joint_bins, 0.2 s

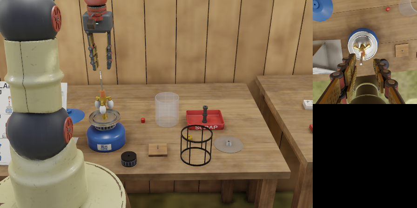R joints 3 10 22 91 0 56 0, 600 -25 332, 1 0 -100, -4 -100 0, 33. Torso joints 247. Base. Camera -600 -268 825, 88 4 -48, 4 -100 -1

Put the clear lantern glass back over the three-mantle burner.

140 142 122 110 129 139 115 142 128 128 128 128
